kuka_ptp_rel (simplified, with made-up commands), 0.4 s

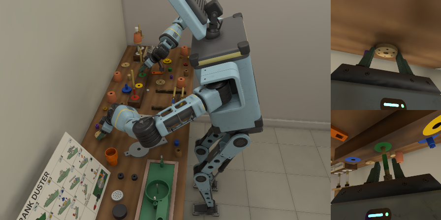R joints 113 64 -123 126 24 -66 101, 493 -340 919, 68 -18 -71, 26 97 0, 33. L joints 89 36 -95 88 40 -57 71, 620 197 838, 57 0 -82, 0 100 0, 60. Torso joints 466. Base. Camera 134 1165 1877, 10 -75 -65, -99 -12 -2

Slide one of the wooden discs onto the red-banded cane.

R: PTP_REL {A1 0.69, A2 3.13, A3 -0.10, A4 6.21, A5 -0.67, A6 -3.68, A7 0.03}
L: PTP_REL {A1 3.55, A2 1.31, A3 -0.04, A4 4.44, A5 3.07, A6 -2.78, A7 -1.12}
L: GRIP(54.4)
SET_torso({t1 1.1})
